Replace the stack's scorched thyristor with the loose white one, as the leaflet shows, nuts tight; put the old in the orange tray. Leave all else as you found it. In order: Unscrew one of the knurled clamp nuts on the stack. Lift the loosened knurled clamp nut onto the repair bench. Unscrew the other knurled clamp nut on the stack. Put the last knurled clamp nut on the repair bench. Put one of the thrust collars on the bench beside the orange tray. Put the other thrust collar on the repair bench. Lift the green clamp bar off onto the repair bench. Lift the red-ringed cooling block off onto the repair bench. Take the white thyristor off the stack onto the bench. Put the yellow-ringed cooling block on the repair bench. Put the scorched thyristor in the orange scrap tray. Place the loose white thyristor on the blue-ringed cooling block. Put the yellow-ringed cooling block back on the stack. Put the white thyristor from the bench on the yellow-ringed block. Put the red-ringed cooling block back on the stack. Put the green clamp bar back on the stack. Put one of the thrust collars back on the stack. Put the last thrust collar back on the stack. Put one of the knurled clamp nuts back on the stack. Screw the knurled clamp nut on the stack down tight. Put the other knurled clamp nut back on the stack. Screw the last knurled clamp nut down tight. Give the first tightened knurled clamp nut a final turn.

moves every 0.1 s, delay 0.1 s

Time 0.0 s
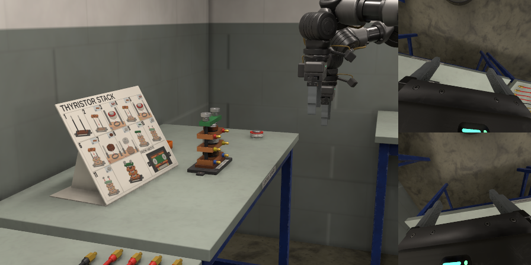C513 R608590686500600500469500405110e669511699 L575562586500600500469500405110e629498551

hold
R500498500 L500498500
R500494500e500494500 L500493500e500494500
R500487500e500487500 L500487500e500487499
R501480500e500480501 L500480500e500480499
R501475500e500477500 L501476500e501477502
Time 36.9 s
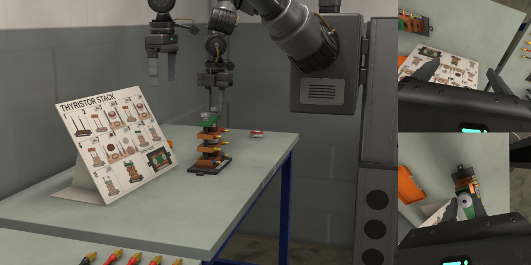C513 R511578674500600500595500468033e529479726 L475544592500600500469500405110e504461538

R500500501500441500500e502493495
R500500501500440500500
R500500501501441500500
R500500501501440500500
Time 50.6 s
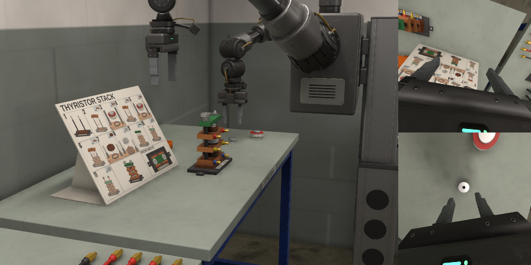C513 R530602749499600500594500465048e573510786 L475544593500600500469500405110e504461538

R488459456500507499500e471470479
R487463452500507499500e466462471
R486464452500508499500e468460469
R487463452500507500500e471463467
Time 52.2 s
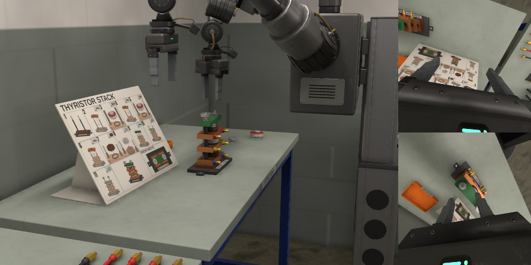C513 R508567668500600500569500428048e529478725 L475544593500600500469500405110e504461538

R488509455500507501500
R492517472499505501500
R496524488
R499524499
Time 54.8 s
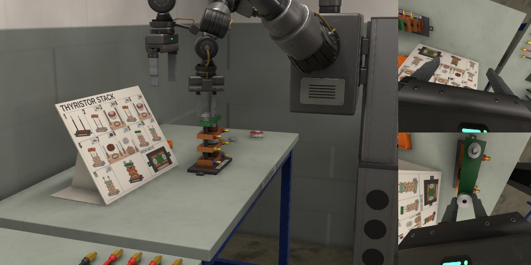C513 R504579652500600500598500518032e523481705 L475544592500600500469500405110e504461538

R500500501501441500500
R500500501500441500500
R500500501500441500500e506487491
R500500501500441501500
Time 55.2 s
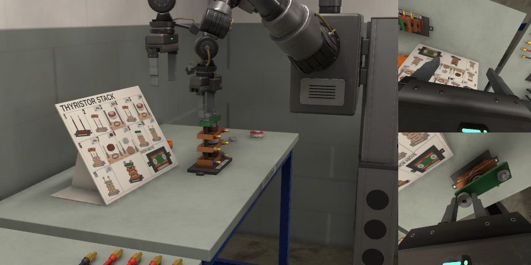C513 R504579652500600500555500584032e526476702 L475544592500600500469500405110e504461538

R500500501500440501500
R500500501500441500500
R500500501500441500500
R500500501500441500500e502496496
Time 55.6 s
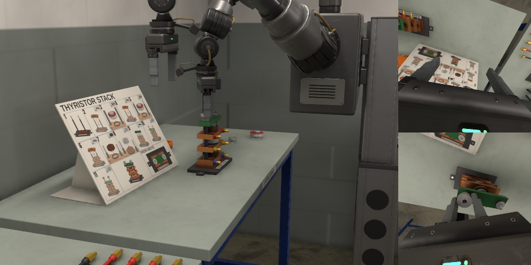C513 R504579652500600500478500598032e528472699 L475544592500600500469500405110e504461538

R500500501500440500500
R500500501500441500500e499502501
R500500501500441500500
R500500501500442500500e499502502
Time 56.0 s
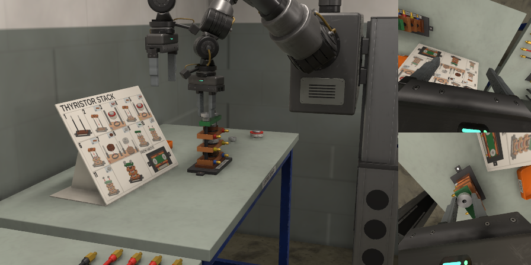C513 R504579652500600500414500551032e529470697 L475544592500600500469500405110e504461538

R500500501500441500500
R500500501500441500500e499501501
R500500501500441500500e500501501
R500500501500441500500
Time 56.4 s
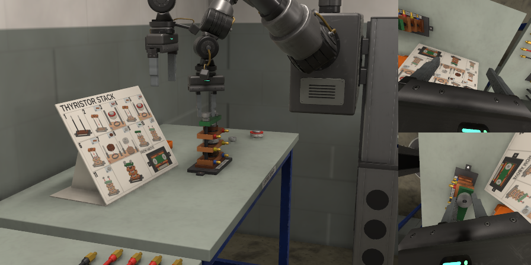C513 R504579653500600500403500474032e529470697 L475544592500600500469500405110e504461538

R500500501500441500500e500501500
R500500501500441500500
R500500501500441500500
R500500501500444500510
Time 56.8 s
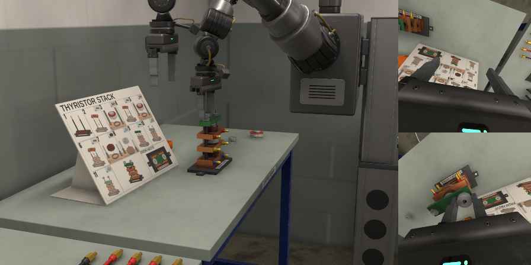C513 R504579652500600500451500413032e529470697 L475544592500600500469500405110e504461538

R500500501500463500509
hold
R500500500500497500500
hold
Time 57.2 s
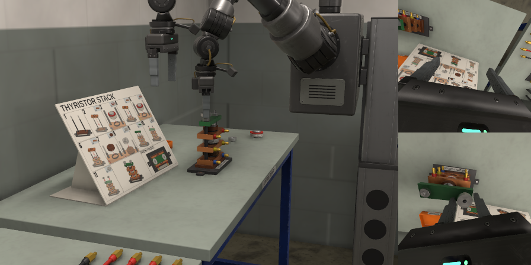C513 R504579653500600500503500400041e530468695 L475544592500600500469500405110e504461538

hold
hold
R500500500500523500500
R500500501500545500500
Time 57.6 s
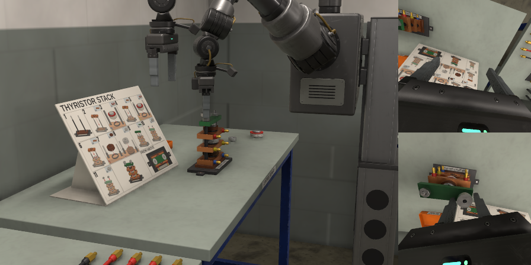C513 R504579652500600500501500400041e530468695 L475544592500600500469500405110e504461538

R500500501500559500500
R500500500500559500500
R501500499500559501500
R501500500500559501500e495509508
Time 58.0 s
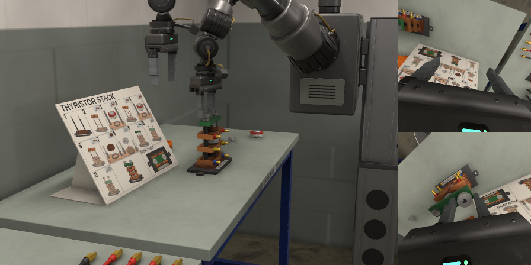C513 R503579653500600500431500428041e528472698 L475544593500600500469500405110e504461538

R501500500500559500500
R500500500500560500500
R500500500500560500500
R500500501500560500500
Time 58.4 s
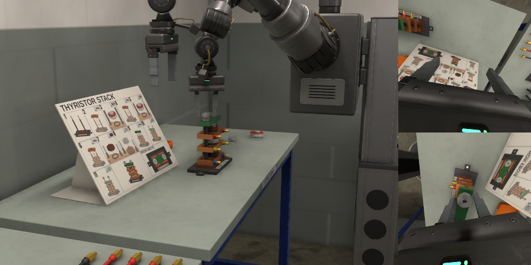C513 R504579653500600500400500500041e526476702 L475544593500600500469500405110e504461538

R500500500500560500500e495510507
R500500500500559500500
R500500500500559500500
R500500500500559500500
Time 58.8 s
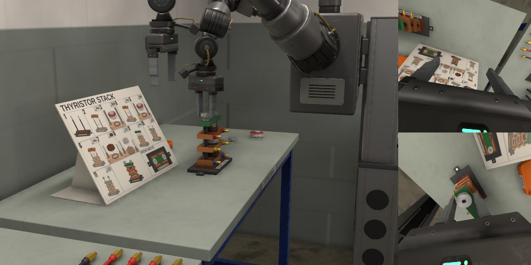C513 R504579653500600500431500572041e523481705 L475544593500600500469500405110e504461538

R500500500500560500500e496510504
R500500500500559500500
R501500500500560501500
R501500500500559500500
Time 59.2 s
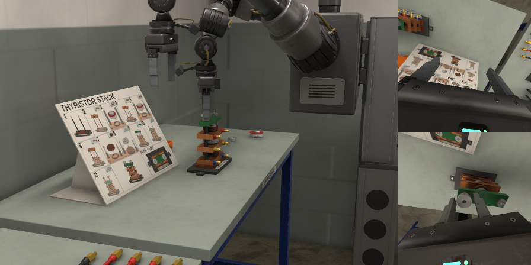C513 R503579653500600500505500600041e522485707 L475544593500600500469500405110e504461538

R501500500500559500500e498507501
R500500500500560500500e501498498
R500500500501560500500
R500500500500560500500e500499498
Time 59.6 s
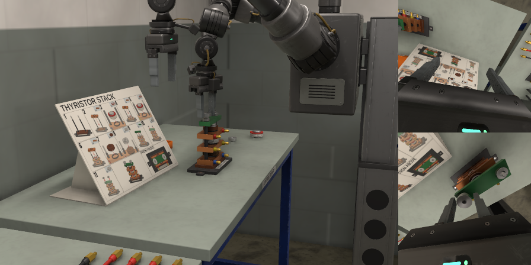C513 R504579653500600500576500565041e521488708 L475544593500600500469500405110e504461538

R500500500500559500500e500499499
R500500501500560500500
R501500500500560500500e500501500
R500500500499559500500e501498500
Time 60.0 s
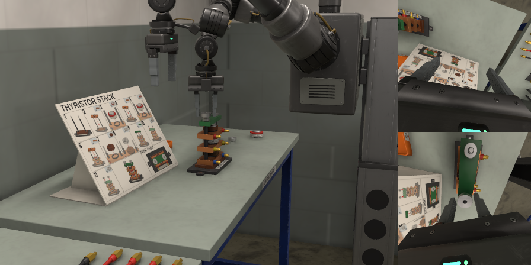C513 R504579653500600500599500490041e521488708 L475544593500600500469500405110e504461538

R500499500500559500500
R501500500500559500500e498505502
R501500500500559500500e500500500
R500500500500557500500
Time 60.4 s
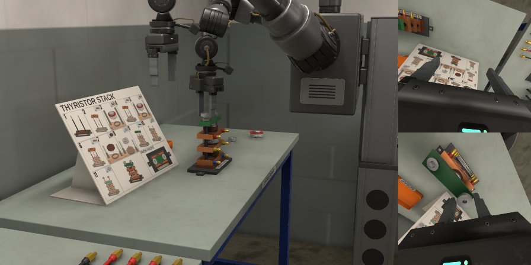C513 R504579653500600500562500421041e521489708 L475544592500600500469500405110e504461538

R500500500500537500500
R500500500499516500500
hold
R500500500500500500483
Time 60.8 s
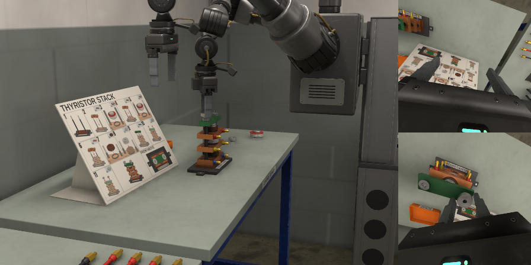C513 R504579653500600500522500403041e520489708 L475544592500600500469500405110e504461538

hold
hold
hold
R500500501500496500500e501496499
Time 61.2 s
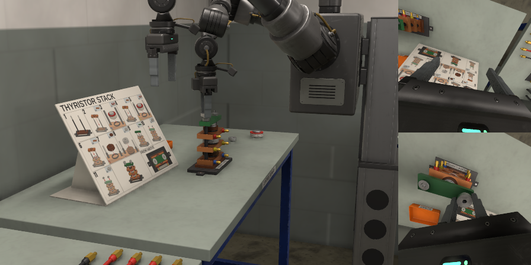C513 R504579652500600500523500403033e520490708 L475544592500600500469500405110e504461538

R500500501500478500500e502493498
R500500501500457500500
R500500501500443500500
R500500501500440500500e505487495
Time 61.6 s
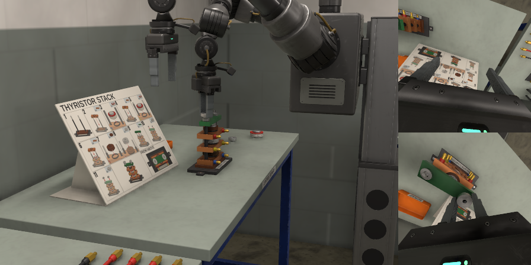C513 R504579652500600500557500418033e521487708 L475544592500600500469500405110e504461538

R500500501500441500500
R500500501500441500500
R500500501500440500500
R500500501500440500500e505486493
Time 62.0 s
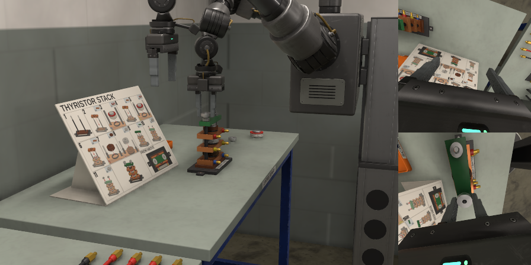C513 R504579652500600500599500485033e523483706 L475544592500600500469500405110e504461538

R500500501500440500500
R500500501500440500500
R500500501500441501500
R500500501500441501500e507487491
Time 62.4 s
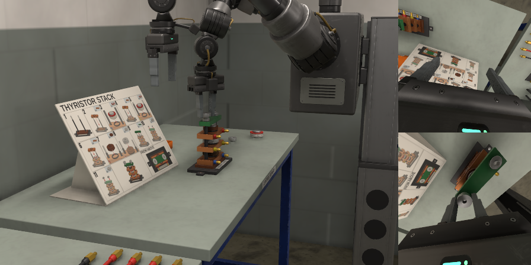C513 R504579652500600500579500561033e524478703 L475544592500600500469500405110e504461538

R500500501500440500500
R500500501500440501500
R500500501500440501500
R500500501500441500500e507488490
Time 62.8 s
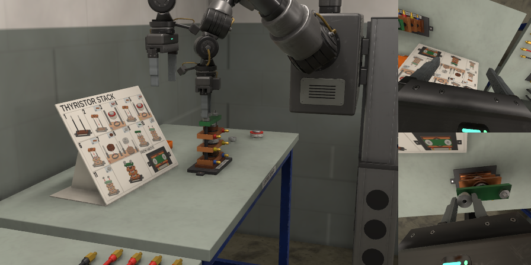C513 R504579652500600500510500599033e527474700 L475544592500600500469500405110e504461538

R500500501500440500500
R500500501500439500500e502496496
R500500501500440500500e499501500
R500500501500441500500e498503503
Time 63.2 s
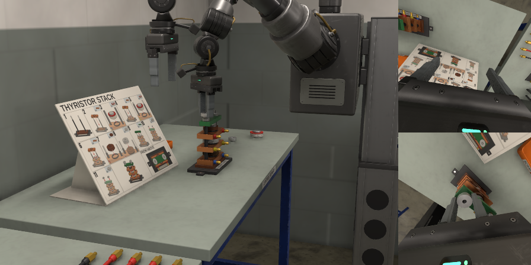C513 R504578652500600500435500576033e529470697 L475544592500600500469500405110e504461538

R500500501500440500500
R500500501500440500500e499501501
R500500500500440500500
R500500500500440500500e499501501
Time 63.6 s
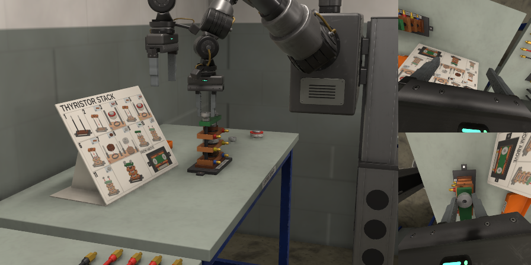C513 R504578653500600500400500505033e529470697 L475544592500600500469500405110e504461538

R500500500500441500500e500500500
R500500500500441500500
R500500501500441500500e500500501
R500500501500440500500
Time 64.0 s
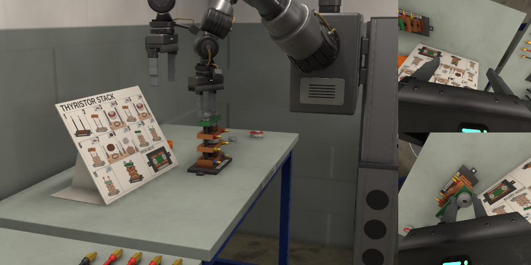C513 R504578652500600500427500431033e529470697 L475544593500600500469500405110e504461538

R500500501500440500500
R500500501500444500510
R500500501500463500508
R500500501500484500500
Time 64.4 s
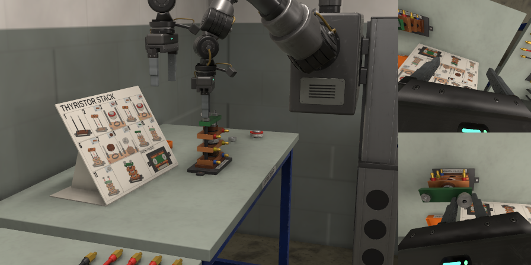C513 R504578653500600500496500400037e530469695 L475544592500600500469500405110e504461538

hold
hold
hold
hold
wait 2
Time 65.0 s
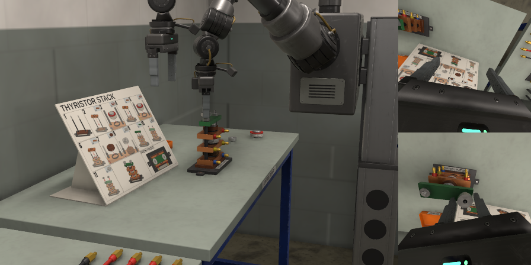C513 R504578653500600500502500400041e530468695 L475544593500600500469500405110e504461538

R500500500500522500500
R500500500500545500500
R500500500500559500500
R500500500500559500500
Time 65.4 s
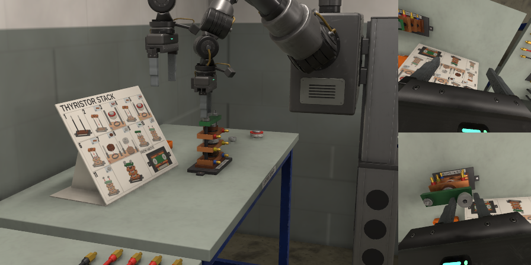C513 R504578653500600500465500406041e529469697 L475544592500600500469500405110e504461538

R501500500500559500500
R501500500500559500500e495509508
R501500500500560500500
R500500500500559500500
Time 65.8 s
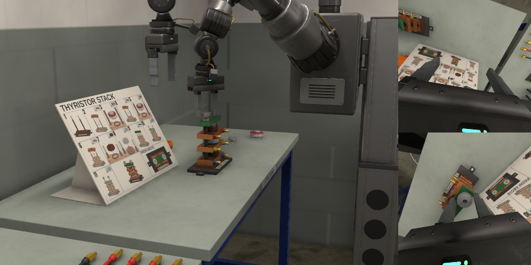C513 R504578653500600500408500460041e527474700 L475544593500600500469500405110e504461538

R500500500500560500500
R500500500500560500500
R500500500500559500500
R500500500500559500500e496509504
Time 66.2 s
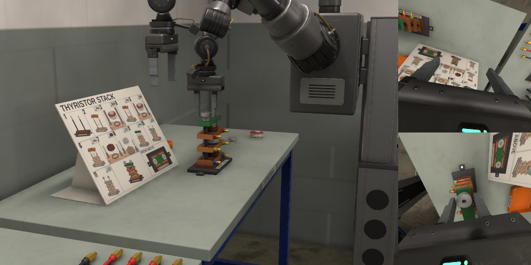C513 R504578653500600500408500539041e524478704 L475544593500600500469500405110e504461538

R500500500501559500500
R500499500500560500500
R500500500500560500500
R500500500500560500500
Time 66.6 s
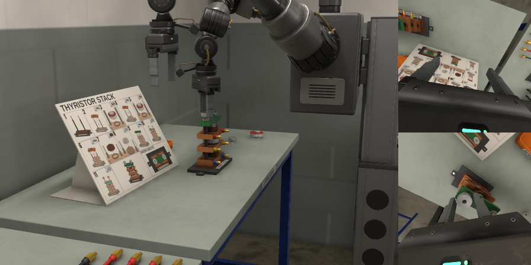C513 R504578653500600500465500594041e523482706 L475544592500600500469500405110e504461538

R501500500501560500500
R501500500501559500500e497509502
R501500500500559500500e499504502
R500500500500559500500e501498500
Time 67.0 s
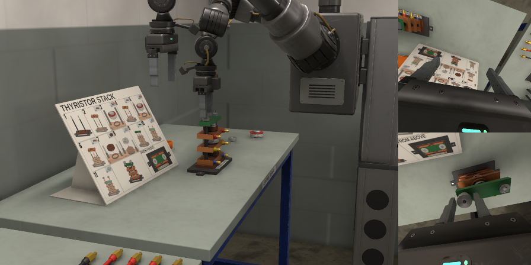C513 R504578653500600500543500590041e521487707 L475544593500600500469500405110e504461538

R500500500500560500500
R500500500500560500500e500499499
R501500500500560500500e501497499
R500500501500560500500
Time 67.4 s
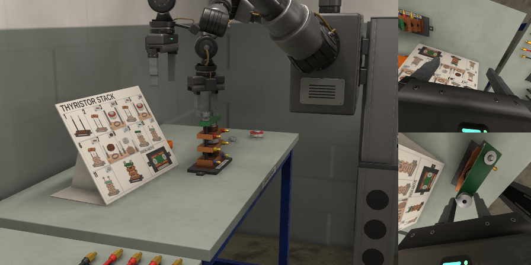C513 R504578653500600500595500530041e521488708 L475544593500600500469500405110e504461538

R501500500500559500500e499503500
R500500500500559500500e500500500
R500500500500559500500
R500500500500560500500e500500500
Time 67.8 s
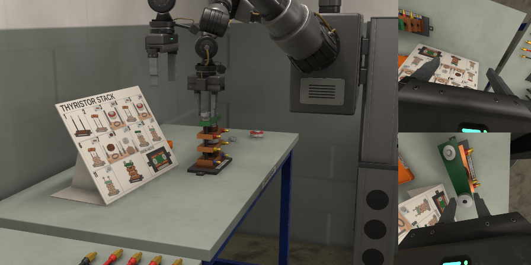C513 R504578653500600500588500452041e521487708 L475544593500600500469500405110e504461538

R500500500500560500500e501497500
R500499500500555500500
R501500500500536500500
R500500500500516500500
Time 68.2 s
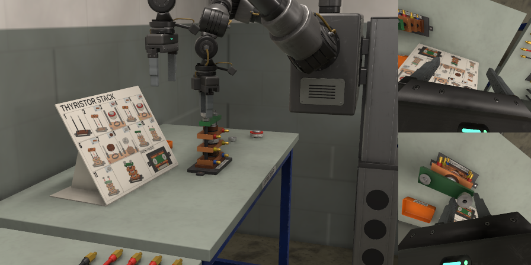C513 R504578652500600500529500404041e521488707 L475544592500600500469500405110e504461538

hold
R500500500500500500486
hold
hold
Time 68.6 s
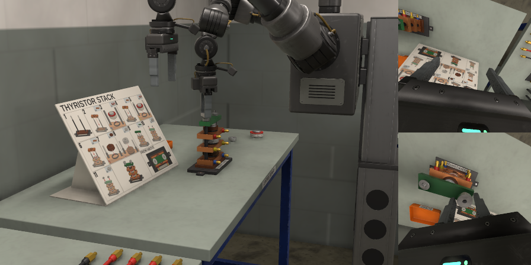C513 R504578653500600500523500403041e521489708 L475544593500600500469500405110e504461538

hold
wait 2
R500499501500496500494
R500499501500477500500
R500499501500457500500e503490498
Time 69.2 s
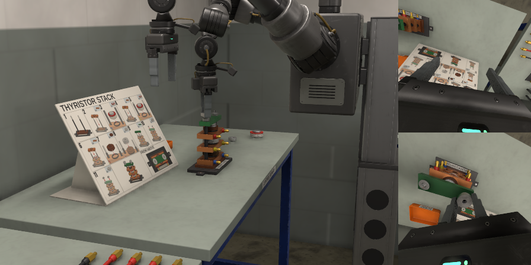C513 R504578652500600500524500403033e521489708 L475544592500600500469500405110e504461538

R500499501500444500500
R500499501500441500500
R500499501500439500500e505487495
R500499501500440500500
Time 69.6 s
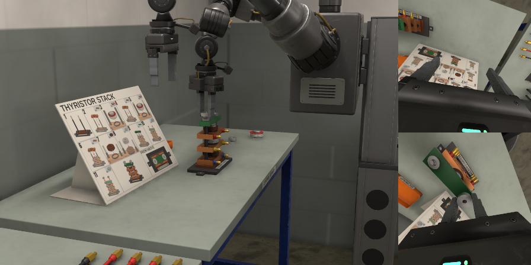C513 R504578652500600500579500438033e522485707 L475544592500600500469500405110e504461538

R500499501500440500500
R500499501500440500500e506487493
R500499501500440500500
R500499501501440500500
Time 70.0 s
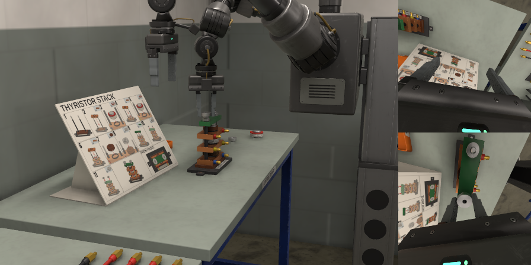C513 R504578652500600500599500515033e524481705 L475544592500600500469500405110e504461538

R500499501501440500500
R500499501500440500500e506487491
R500499501500441500500
R500499501500440500500
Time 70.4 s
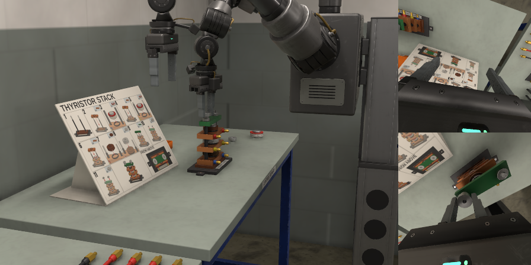C513 R504578652500600500557500582033e526476702 L475544592500600500469500405110e504461538

R500499501500440501500
R500499501500441501500e507487490
R500499501500440500500
R500499501500440500500e503496495
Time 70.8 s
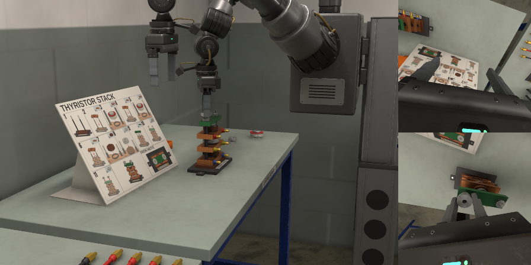C513 R504578652500600500480500598033e528472699 L475544592500600500469500405110e504461538

R500499501500440500500
R500499501500440500500e499502502
R500499500500440500500
R500499500500440500500e499501501
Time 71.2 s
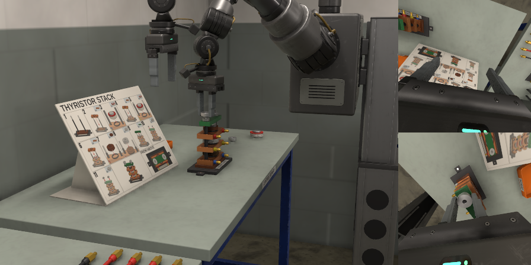C513 R504578652500600500415500553033e529470697 L475544592500600500469500405110e504461538

R500499500500440500500
R500499500500440500500e499502502
R500499500500441500500
R500499500500440500500e500500501
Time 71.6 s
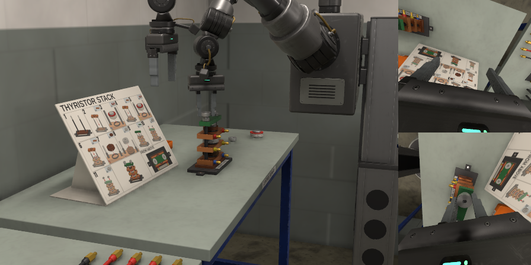C513 R504578653500600500403500475033e529470697 L475544593500600500469500405110e504461538

R500499500500440500500e499501501
R500499500500440500500
R500499501500441500500
R500499501500445500510
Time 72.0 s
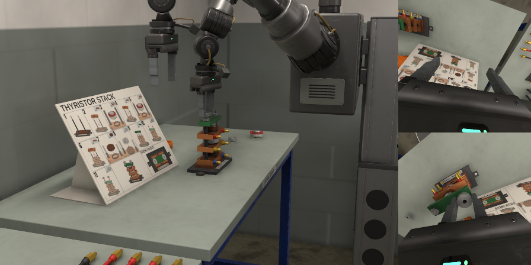C513 R504578652500600500452500412033e529470697 L475544593500600500469500405110e504461538

R500499501500463500509
R500499501500483500500
hold
hold
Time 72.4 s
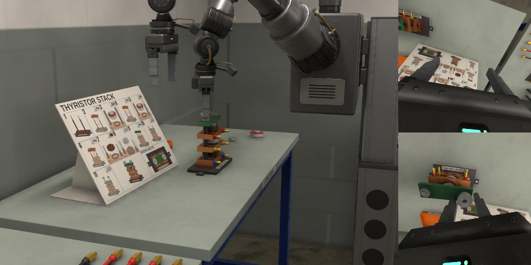C513 R504578653500600500503500400041e530468695 L475544592500600500469500405110e504461538

hold
hold
hold
hold
R501501500500523500500
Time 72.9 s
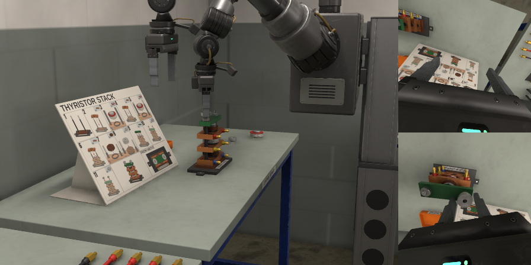C513 R504578653500600500503500400042e530468695 L475544592500600500469500405110e504461538

R501501500500545500500
R500500500500558500500
R499500500500559500500
R500500500500560500500e495509508
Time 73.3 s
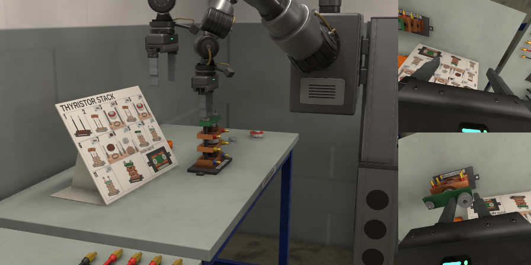C513 R504578653500600500456500410042e529471698 L475544593500600500469500405110e504461538

R500500500500559500500
R501499500500560500500
R501500499500559500500
R500500500500559500500
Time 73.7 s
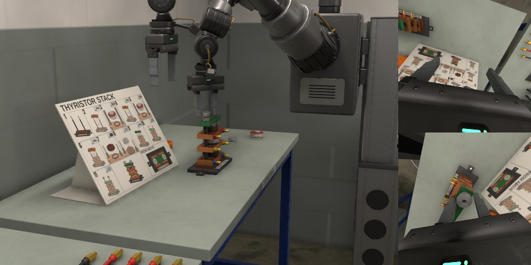C513 R504578652500600500404500470042e526475701 L475544592500600500469500405110e504461538

R500500501500559501500
R500500501500560501500e496509506
R501500500500560500500
R500500500500560500500
